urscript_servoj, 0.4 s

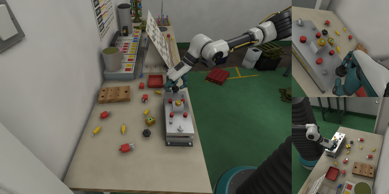R joints -9 48 94 44 -47 5, 410 -489 83, -1 -1 -100, 100 -1 -1, 25, tips 16 19 106, 16 74 107, 6 43 74, -10 41 65, -22 40 59. Torso joints 443. Base. Camera 701 2 550, -21 -71 -67, -95 32 -4
servoj([-0.1606, 0.8401, 1.6366, 0.7685, -0.8174, 0.0881])
rq_move(189)
set_thumb([0.016, 0.019, 0.106])
set_index([0.016, 0.074, 0.107])
set_middle([0.006, 0.043, 0.074])
set_ring([-0.010, 0.041, 0.065])
set_little([-0.022, 0.040, 0.059])
set_torso([0.443])
set_base([0.000, 0.000, 0.0000])

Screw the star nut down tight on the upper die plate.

servoj([0.0377, 0.8925, 1.4046, 1.3651, -1.0454, -0.8658])
rq_move(207)
set_thumb([0.016, 0.024, 0.106])
set_index([0.016, 0.069, 0.107])
set_middle([0.006, 0.044, 0.073])
set_ring([-0.010, 0.040, 0.066])
set_base([0.000, 0.000, -0.0004])
